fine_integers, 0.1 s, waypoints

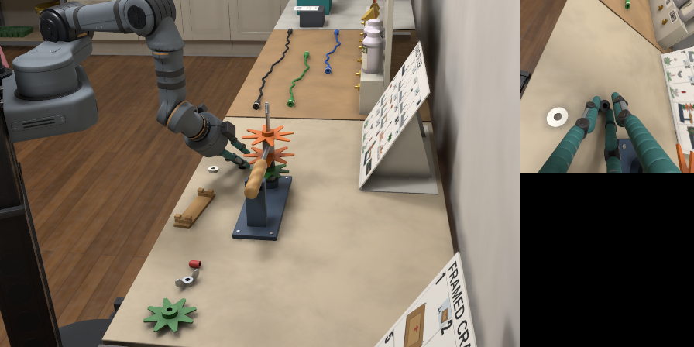R 516 -17 26, 64 35 -68, 60 33 73, 27. Base. Camera 43 -1511 792, 29 84 -46, 94 -35 -4
51565,-1679,2649,13075,22034,9532,2704,0,0,0

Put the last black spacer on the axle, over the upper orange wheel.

51565,-1679,3849,13147,22083,9472,2471,3,-5,-3
